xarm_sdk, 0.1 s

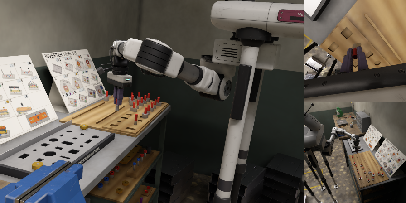R 618 81 971, 1 0 -100, 93 -36 1, 11. Camera -30 1107 1294, 42 -87 -25, -89 -45 9
arm.set_servo_cartesian([618.4, 80.8, 971.3, 179.7, 0.0, 69.2])
arm.set_gripper_position(85)

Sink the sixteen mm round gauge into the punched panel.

arm.set_servo_cartesian([618.2, 132.3, 975.4, 179.8, 0.1, 69.0])
arm.set_gripper_position(3)
